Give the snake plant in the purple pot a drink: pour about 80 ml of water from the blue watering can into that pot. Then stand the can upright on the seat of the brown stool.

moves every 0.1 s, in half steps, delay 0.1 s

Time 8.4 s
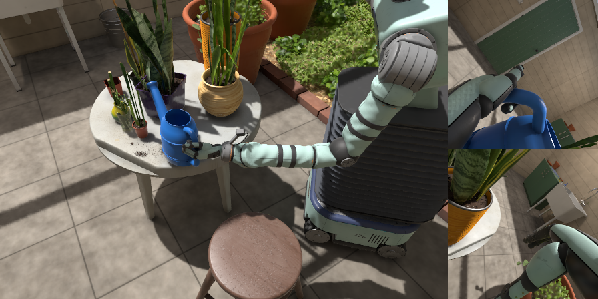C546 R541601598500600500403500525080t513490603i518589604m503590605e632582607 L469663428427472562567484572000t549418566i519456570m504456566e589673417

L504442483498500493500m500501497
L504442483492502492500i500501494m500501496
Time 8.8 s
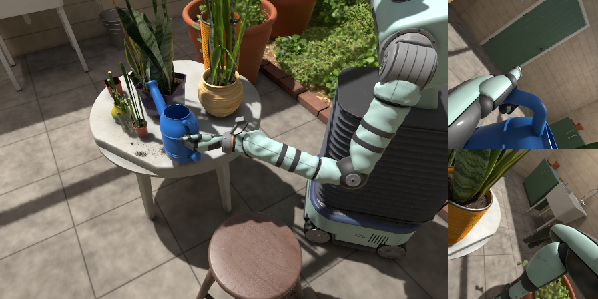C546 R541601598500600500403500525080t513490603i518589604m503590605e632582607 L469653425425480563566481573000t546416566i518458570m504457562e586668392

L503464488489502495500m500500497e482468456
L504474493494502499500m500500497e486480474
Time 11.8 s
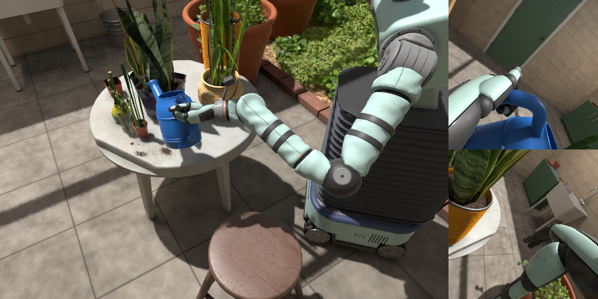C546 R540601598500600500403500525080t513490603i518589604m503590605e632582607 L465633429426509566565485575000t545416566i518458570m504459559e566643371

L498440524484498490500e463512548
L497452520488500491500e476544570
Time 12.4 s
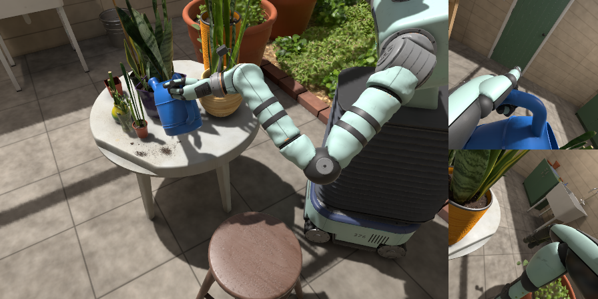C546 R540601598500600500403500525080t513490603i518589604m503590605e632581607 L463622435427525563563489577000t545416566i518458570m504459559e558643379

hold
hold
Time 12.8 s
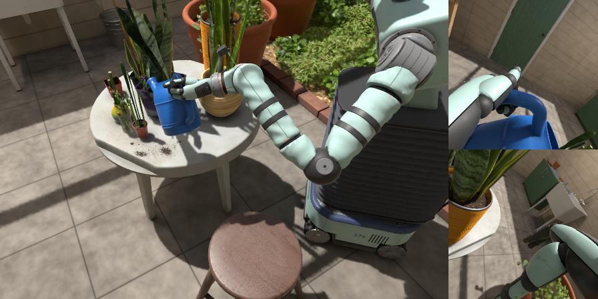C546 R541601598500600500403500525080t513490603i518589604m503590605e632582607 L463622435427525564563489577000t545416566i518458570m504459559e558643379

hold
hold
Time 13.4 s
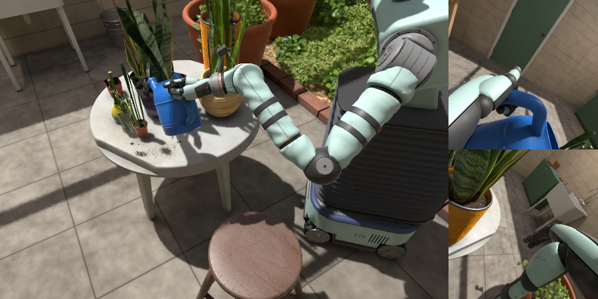C546 R541601598500600500403500525080t513490603i518589604m503590605e632582607 L463622435427524564563489577000t545416566i518458570m504459559e558643379

hold
hold
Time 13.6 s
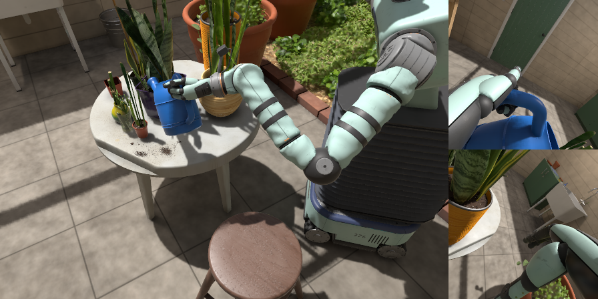C546 R541601598500600500403500525080t513490603i518589604m503590605e632582607 L463622435427524564563489577000t545416566i518458570m504459559e558643379

hold
hold
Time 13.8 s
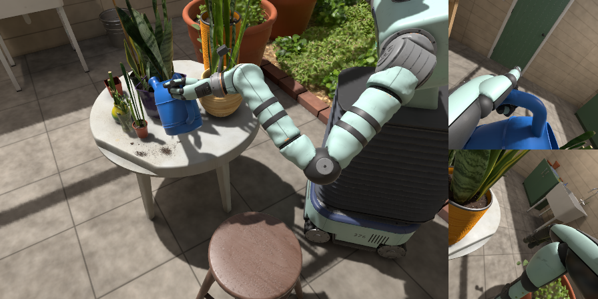C546 R541601598500600500403500525080t513490603i518589604m503590605e632582607 L463622435427524564563489577000t545416566i518458570m504459559e558643379

hold
hold
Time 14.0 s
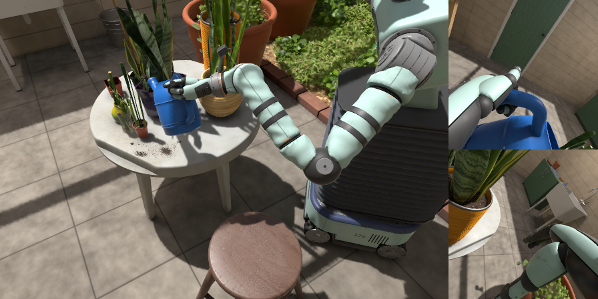C546 R541601598500600500403500525080t513490603i518589604m503590605e632582607 L463622435427524564563489577000t545416566i518458570m504459559e558643379

hold
hold
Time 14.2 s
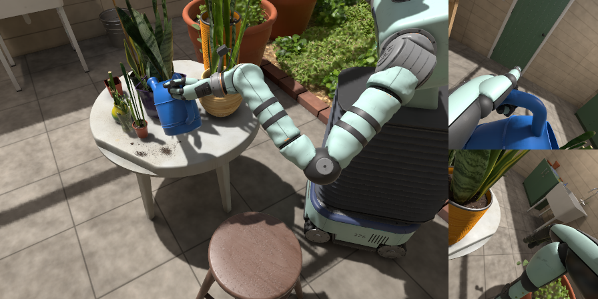C546 R541601598500600500403500525080t513490603i518589604m503590605e632582607 L463622435427524564563489577000t545416566i518458570m504459559e558643379

L505498497
L509522488511500507500
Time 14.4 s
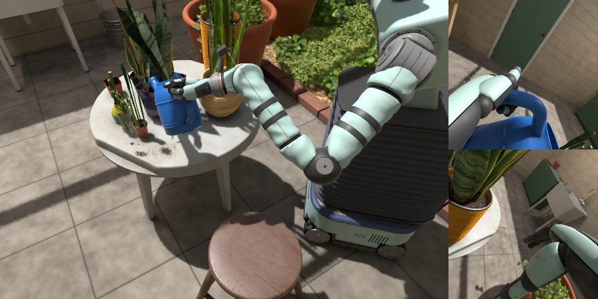C546 R541601598500600500403500525080t513490603i518589604m503590605e632582607 L463622435427524564563489577000t545416566i518458570m504459559e558643379

L512550478524500512500
L516568471529500516500
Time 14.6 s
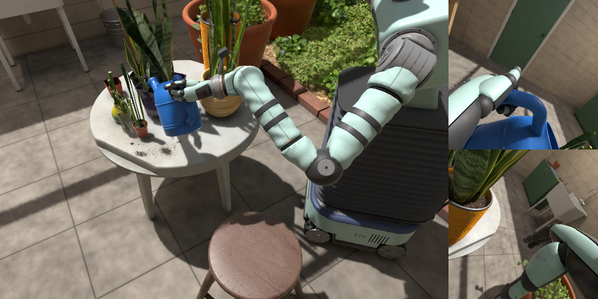C546 R541601598500600500403500525080t513490603i518589604m503590605e632582607 L464626433426519565563487576000t545416566i518458569m504459559e564650380

L518574471531500516500
L515576473535498517500e574562535
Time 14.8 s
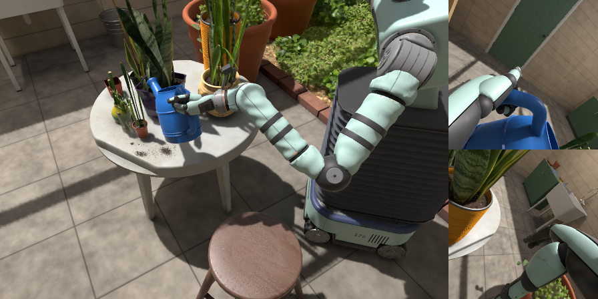C546 R541601598500600500403500525080t513490603i518589604m503590605e632582607 L466635430426508566565482574000t545416566i518458569m504459559e573657382

L518576471534498519500e568550534
L528566455530500518500e566534515
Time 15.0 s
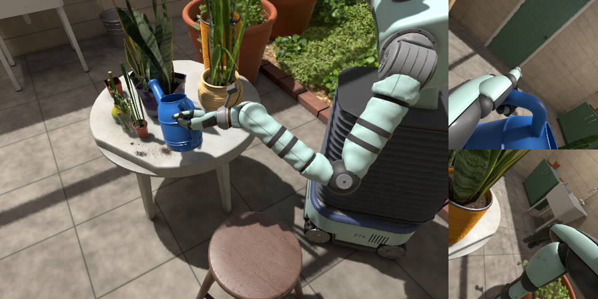C546 R541601598500600500403500525080t513490603i518589604m503590605e632582607 L467643427425495566565477572000t545416566i518458570m504459559e580662385

L538554433527500515500e568522499
L545536419524500512500e566510486
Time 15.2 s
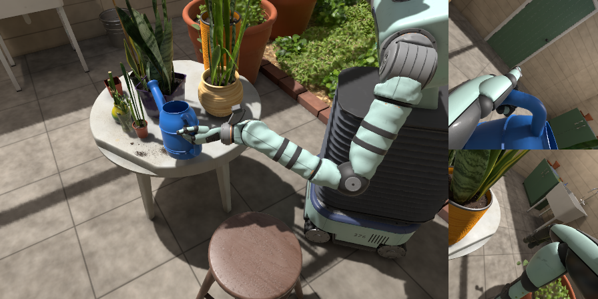C546 R540601598500600500403500525080t513490603i518589604m503590605e632582607 L470650421426484565567474570000t545416566i518458570m504459559e588665384

L549524411520500509500e565504481
L553514406515498508500e563500479
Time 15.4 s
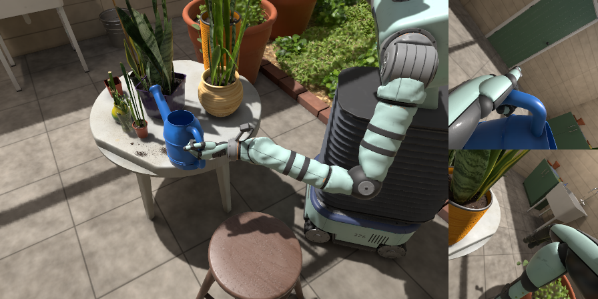C546 R541601598500600500403500525080t513490603i518589604m503590605e632581607 L474654415426478564568472568000t545416566i518458570m504459559e592665382

L557510405513496507500
L562512410511494505500
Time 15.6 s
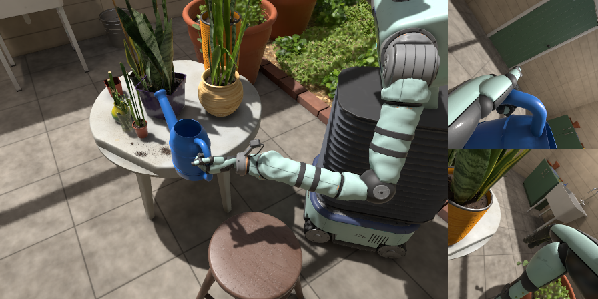C546 R541601598500600500403500525080t513490603i518589604m503590605e632582607 L482656402427473563568471567000t545416566i518458570m504459559e604664378

L569514416509490504500
L576516420507486506500
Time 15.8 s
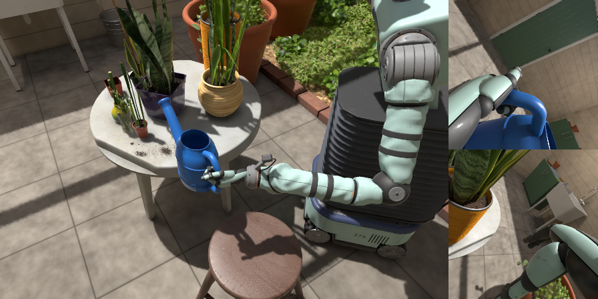C546 R541601598500600500403500525080t513490603i518589604m503590605e632582607 L487658394426472561567470568000t545416566i518458570m504459559e608664378

L579520423507486506500
L580522428507484506500
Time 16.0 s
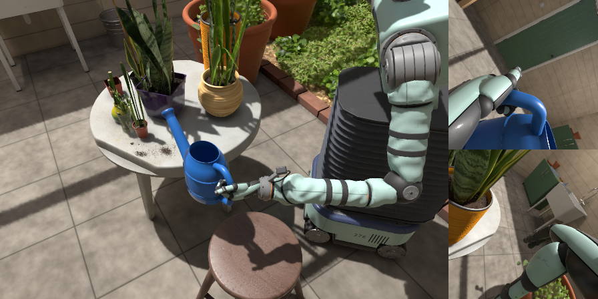C546 R541601598500600500403500525080t513490603i518589604m503590605e632582607 L495661385423471557564470571000t545416566i518458570m504459559e617665381

L580522429507482506500
L580526429507482506500
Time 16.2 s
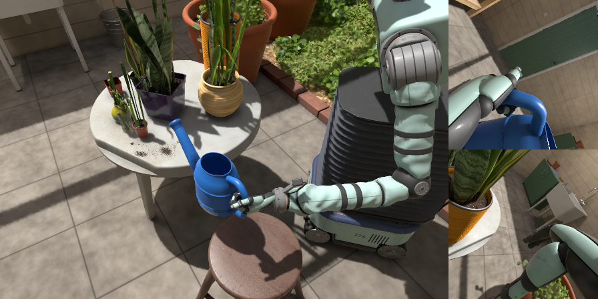C546 R541601598500600500403500525080t513490603i518589604m503590605e632582607 L506665375420469551559469575000t545416566i518458570m504459559e628667389

L577528431507484506500
L569530439507486506500
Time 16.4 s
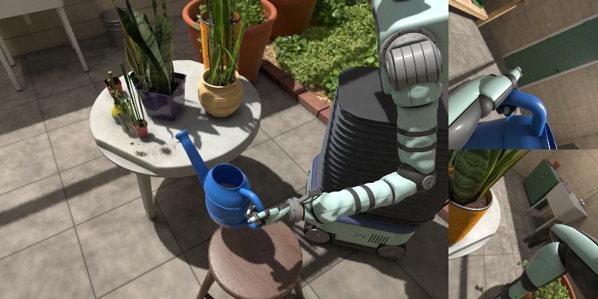C546 R541601598500600500403500525080t513490603i518589604m503590605e632582607 L513667369417469547555469577000t545416566i518458570m504459559e630667392

L561534447507486506500
L550538457507488506500
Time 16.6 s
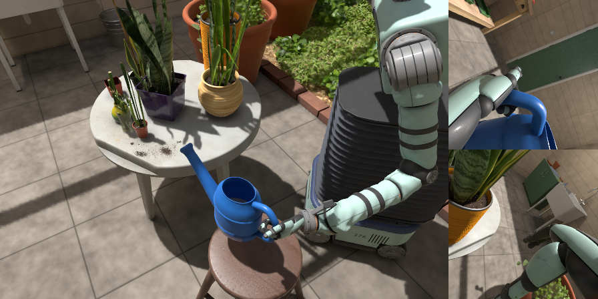C546 R541601598500600500403500525080t513490603i518589604m503590605e632582607 L521671362415468542552469580000t545416566i518458570m504459559e633668397

L540540465505490505500
L533544469505492505500
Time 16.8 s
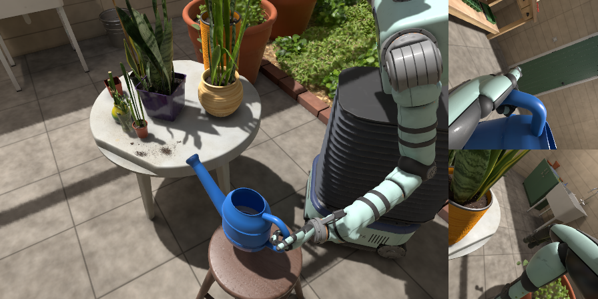C546 R541601598500600500403500525080t513490603i518589604m503590605e632582607 L528677356413467537548469582000t545416566i518458570m504459559e633669402

L529548474505494503500
L524540479503494503500e474512520
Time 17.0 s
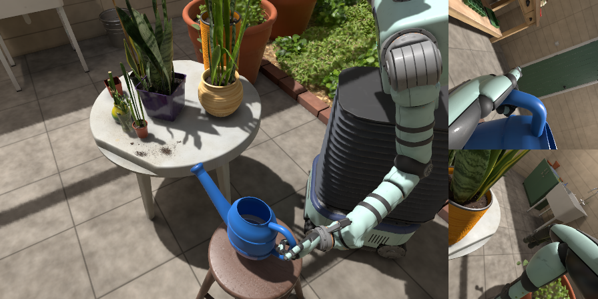C546 R541601598500600500403500525080t513490603i518589604m503590605e632582607 L531682353413466535546469583000t545416566i518458570m504459559e632669403

L518526486e475510518
L510510494503498503500e485506509
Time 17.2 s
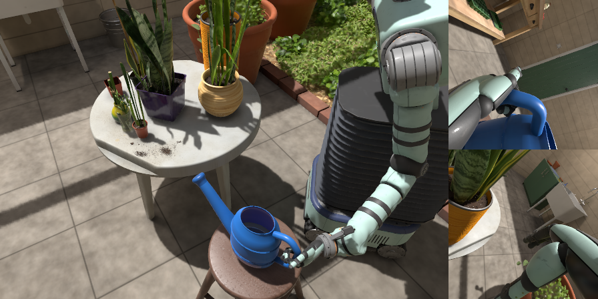C546 R541601598500600500403500525080t513490603i518589604m503590605e632582607 L534687350412466534544469584000t545416566i518458570m504459559e630671405

L502498499e493502502
Le496502501
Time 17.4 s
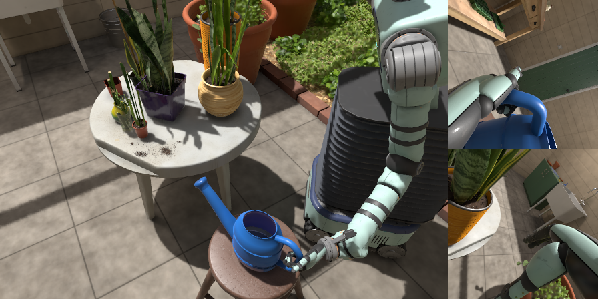C546 R541601598500600500403500525080t513490603i518589604m503590605e632582607 L535689350412466533544469584000t545416566i518458570m504459559e629671406

hold
hold
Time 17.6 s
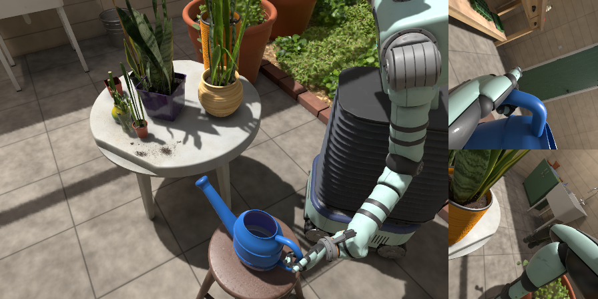C546 R541601598500600500403500525080t513490603i518589604m503590605e632582607 L535689350412466533544468584000t545416566i518458570m504459559e629671406

hold
L500494500505500505500
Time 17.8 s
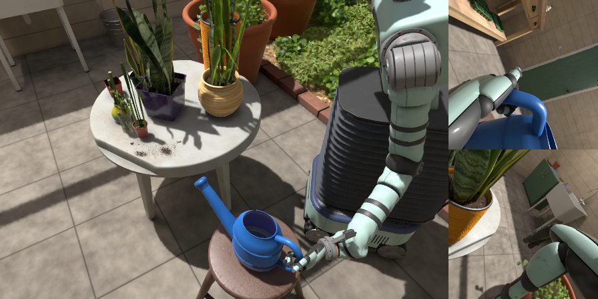C546 R541601598500600500403500525080t513490603i518589604m503590605e632582607 L535689350412466533544468584000t545416566i518458570m504459559e629671406

hold
hold
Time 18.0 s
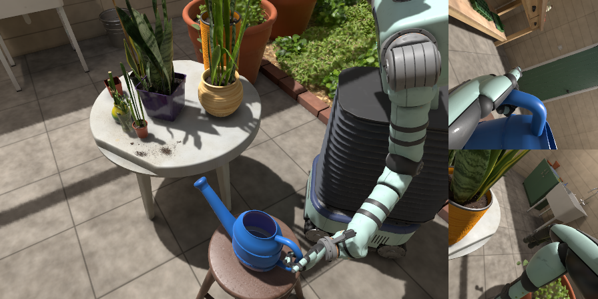C546 R541601598500600500403500525080t513490603i518589604m503590605e632582607 L535689350412465533544468584000t545416566i518458570m504459559e628671406

L500494500
L500496500
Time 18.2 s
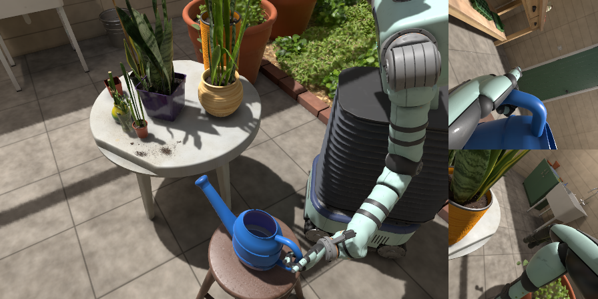C546 R541601598500600500403500525080t513490603i518589604m503590605e632582607 L535689350412465533544468584000t545416566i518458570m504459559e628671406

L500500500
L499502498504500501500
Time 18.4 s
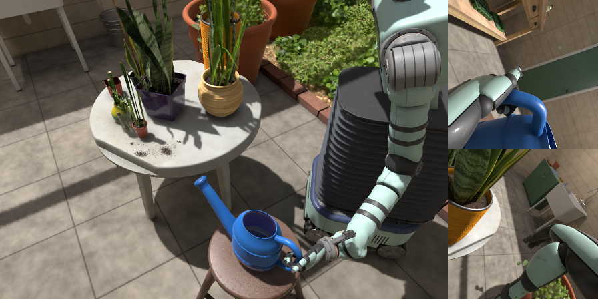C546 R541601598500600500403500525080t513490603i518589604m503590605e632582607 L534689350412465533544468584000t545416566i518458570m504459559e628671406

L499504498
L500506498506500501500
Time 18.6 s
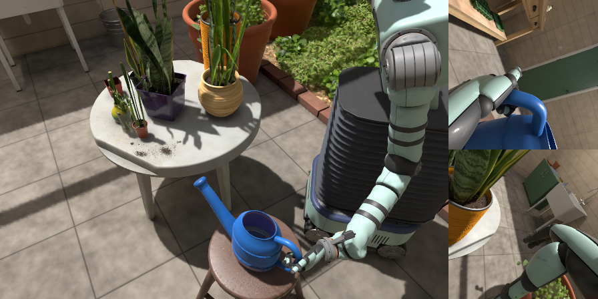C546 R541601598500600500403500525080t513490603i518589604m503590605e632582607 L534690349412465533544468584000t545416566i518458570m504459559e628671406

L500504498
L500504500
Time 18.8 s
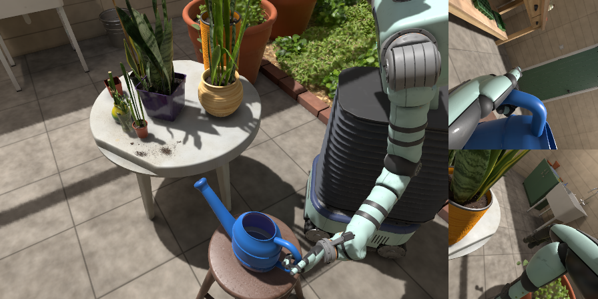C546 R541601598500600500403500525080t513490603i518589604m503590605e632582607 L534691349412465532544467583000t545416566i518458570m504459559e627671405

L500506500
L500504500
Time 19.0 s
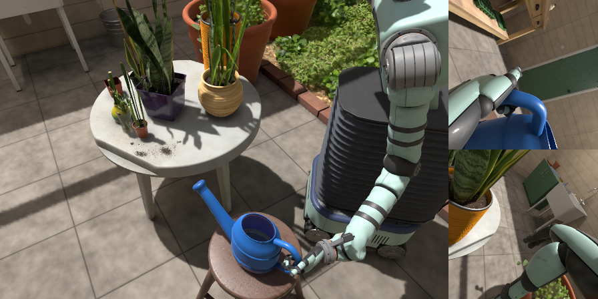C546 R541601598500600500403500525080t513490603i518589604m503590605e632582607 L534692349412465532544466583000t545416566i518458570m504459559e627672405

L500504500
L502504500e485504509
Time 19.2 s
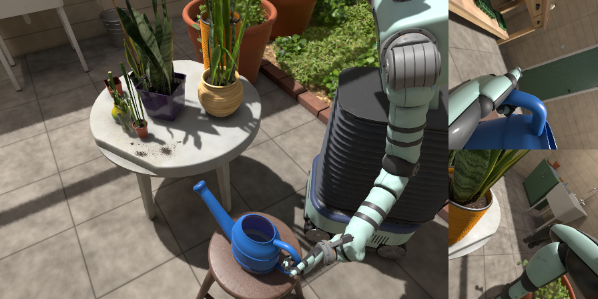C546 R541601598500600500403500525080t513490603i518589604m503590605e632582607 L534693349412465532544466583000t545416566i518458570m504459559e626672405

L502494500e500500500
Le505498497
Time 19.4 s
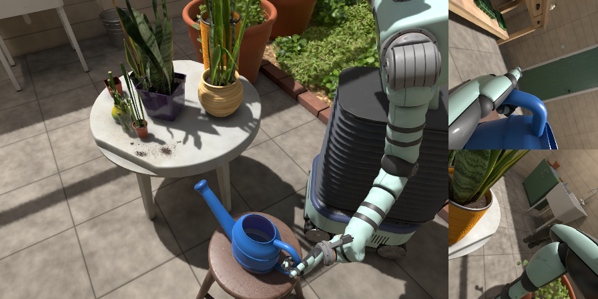C546 R541601598500600500403500525080t513490603i518589604m503590605e632582607 L534694349412465532544467584000t545416566i518458570m504459559e626672405

hold
hold
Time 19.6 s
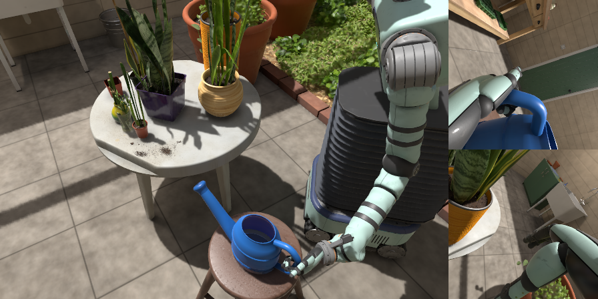C546 R541601598500600500403500525080t513490603i518589604m503590605e632582607 L534694349412466532544466583000t545416566i518458570m504459559e626672405

hold
hold
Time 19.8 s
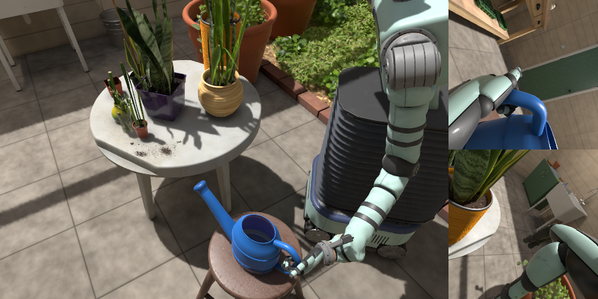C546 R541601598500600500403500525080t513490603i518589604m503590605e632582607 L534694349412465532544466583000t545416566i518458570m504459559e626672405

L500496500500500500500
Lt502500500i500498501m500499505
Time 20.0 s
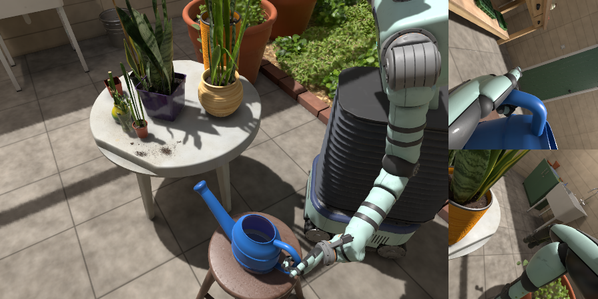C546 R541601598500600500403500525080t513490603i518589604m503590605e632582607 L534694349412465532544466583000t545416566i518458570m504459559e626672405

Lt505502501i501488512m500490524
Lt507503501i502481515m500474532
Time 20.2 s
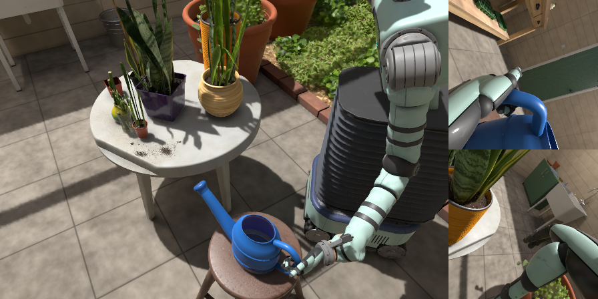C546 R541601598500600500403500525080t513490603i518589604m503590605e632582607 L534694349411467532543467584000t547416566i518457571m504459562e626672405

Lt507503501i501481513m500476525
Li499489506m500483510
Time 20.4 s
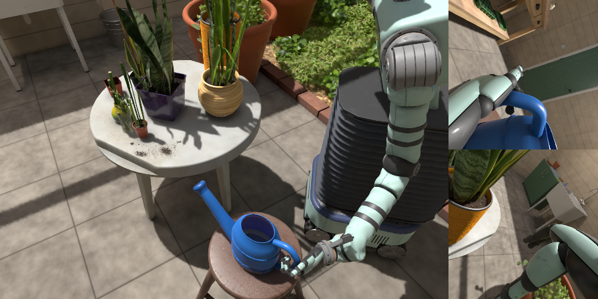C546 R541601598500600500403500525080t513490603i518589604m503590605e632582607 L534694349412466532543467584000t551418566i520444583m504444587e626672405

Li499491503m500490503
hold
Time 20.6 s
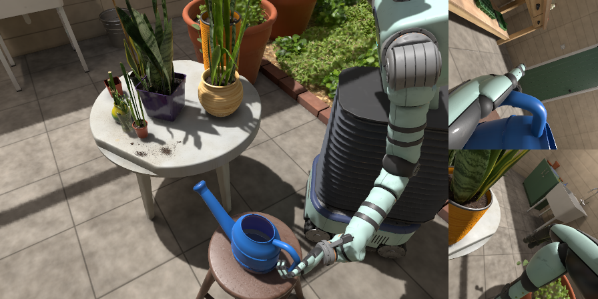C546 R541601598500600500403500525080t513490603i518589604m503590605e632582607 L534694349412466532543466584000t554419567i520438586m504435592e626672405

L502498499
L510498492e497502505
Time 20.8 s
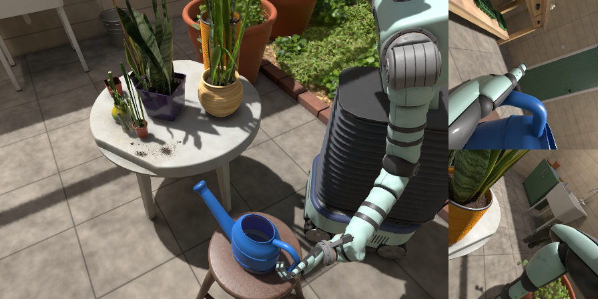C546 R541601598500600500403500525080t513490603i518589604m503590605e632582607 L534694349412466532543466584000t554420567i519434588m504431593e626672405

L521498483e497502505
L533496475
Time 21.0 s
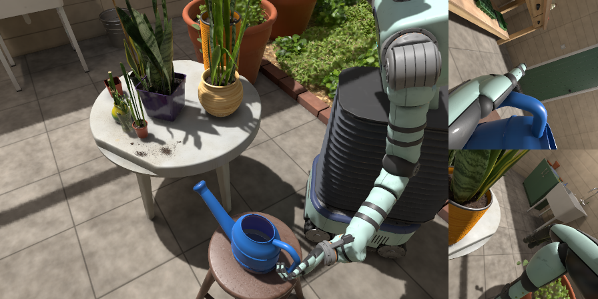C546 R541601598500600500403500525080t513490603i518589604m503590605e632582607 L535694348412466532543466584000t554420567i519432588m504429593e626672405

L541492469
L546478473
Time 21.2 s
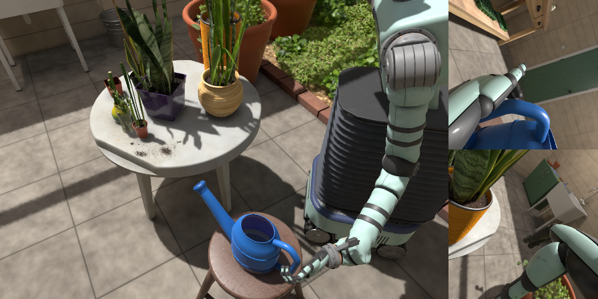C546 R541601598500600500403500525080t513490603i518589604m503590605e632582607 L539693345412466532544466583000t554420567i519432588m504429593e628671404

L549460479
L549442488
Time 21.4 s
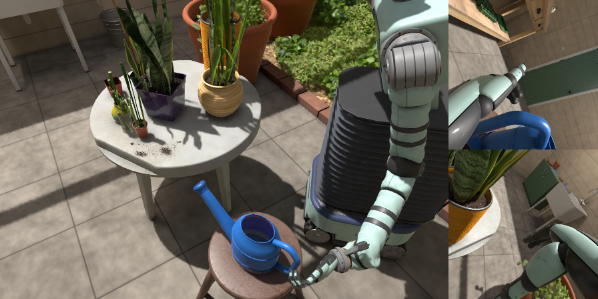C546 R541601598500600500403500525080t513490603i518589604m503590605e632582607 L543692343412466532543466583000t554420567i519432588m504429593e630670404

L547432495e561476503
L539440500e555476502
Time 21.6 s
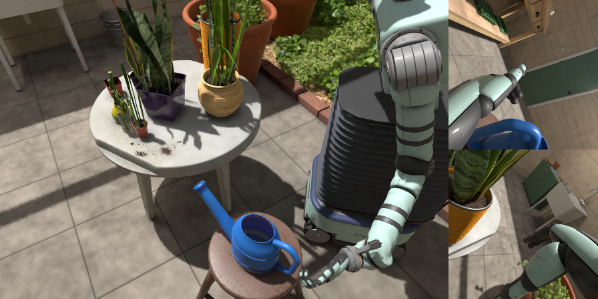C546 R541601598500600500403500525080t513490603i518589604m503590605e632582607 L548686341412466532543466584000t554420567i519432588m504429593e636668404

L529456501e542478496
L515476500e524488496
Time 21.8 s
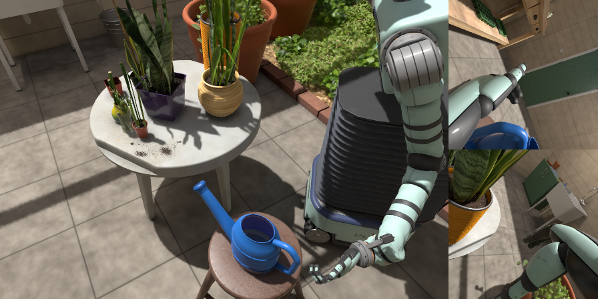C546 R541601598500600500403500525080t513490603i518589604m503590605e631582607 L553679342412466532543466584000t554420567i519432588m504429593e642666404

Le504496499
hold
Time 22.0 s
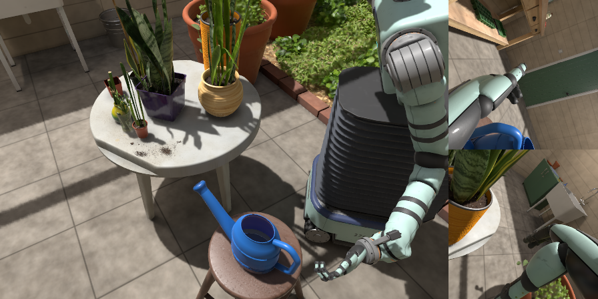C546 R541601598500600500403500525080t513490603i518589604m503590605e631582607 L555676342412466532543466584000t554420567i519432588m504429593e646664403

hold
hold
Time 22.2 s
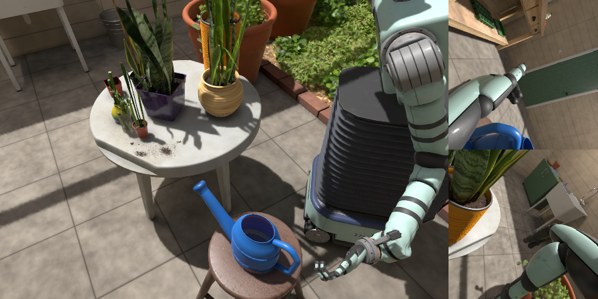C546 R541601598500600500403500525080t513490603i518589604m503590605e631582607 L554676342412466532543466583000t554420567i519432588m504429593e645664403

hold
hold
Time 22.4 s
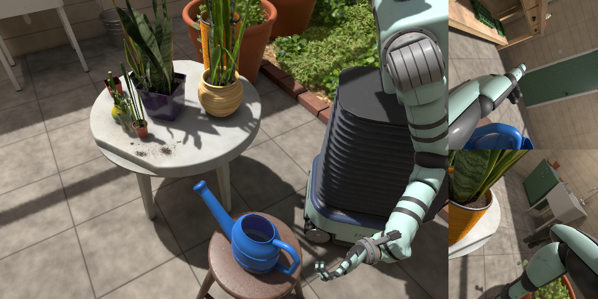C546 R541601598500600500403500525080t513490603i518589604m503590605e631582607 L555676342412466532543466583000t554420567i519432588m504429593e645664403

L502500499
hold
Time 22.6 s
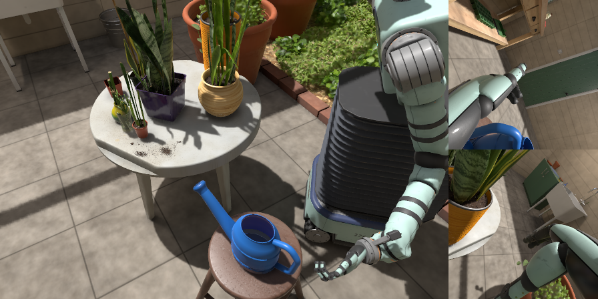C546 R541601598500600500403500525080t513490603i518589604m503590605e631582607 L555676342412466532544466583000t554420567i519432588m504429593e645664403

hold
hold
